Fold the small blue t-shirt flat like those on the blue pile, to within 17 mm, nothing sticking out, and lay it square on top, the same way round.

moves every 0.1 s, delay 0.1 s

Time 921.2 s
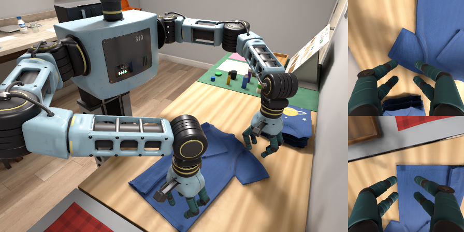C536 R507627327500600500426500568032t518476631i519524631m481524631r481476631e432556322 L570623373500600500426500568031t518524631i519476631m481476631r481524631e555557448

R503527498 L502534485
R502523499 L501531488
R501520499 L500527491
R500513500 L499519495
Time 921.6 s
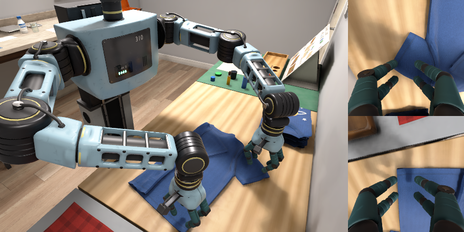C536 R508636326500600500426500568032t518476631i519524631m481524631r481476631e434560322 L571634368499600501426499568031t518524631i519476631m481476631r481524631e551563440

L499510498
hold
hold
hold
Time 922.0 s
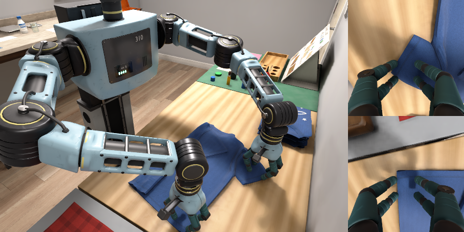C536 R509639326500600500426500568032t518476631i519524631m481524631r481476631e435562323 L571639366500600500426499568031t518524631i519476631m481476631r481524631e548566438

hold
R499502501 L499502502
R499506502 L499506504
R499509502 L498509505
R499511503 L498511504
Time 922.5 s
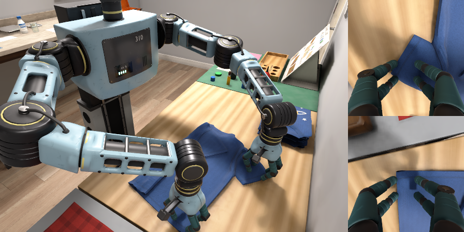C536 R509640326500600500426500568032t518476631i519524631m481524631r481476631e435562323 L571640366500600500426500568031t518524631i519476631m481476631r481524631e548566438

R499510502 L498510503
R499509502 L499509502
R499507501 L499506502499501499500
hold
